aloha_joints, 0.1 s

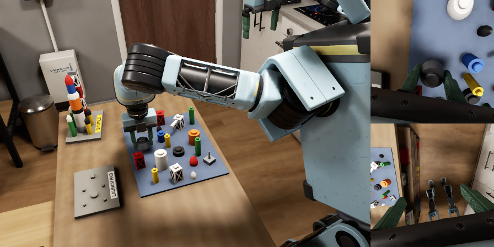R joints 121 8 -68 87 101 -114 83, 432 2 344, 0 0 -100, 0 -100 0, 110. L joints -38 127 22 92 112 -51 3, 478 464 43, 0 2 -100, -28 -96 -1, 45. Torso joints 459. Base. Camera -395 772 768, 71 -39 -58, -52 -85 -6
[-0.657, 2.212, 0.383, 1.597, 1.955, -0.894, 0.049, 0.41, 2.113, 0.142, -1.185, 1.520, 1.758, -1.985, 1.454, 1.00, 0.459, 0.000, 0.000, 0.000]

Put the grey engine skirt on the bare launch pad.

[-0.660, 2.169, 0.407, 1.478, 2.002, -0.968, -0.093, 0.32, 2.113, 0.141, -1.186, 1.518, 1.757, -1.985, 1.453, 1.00, 0.459, 0.000, 0.000, 0.000]
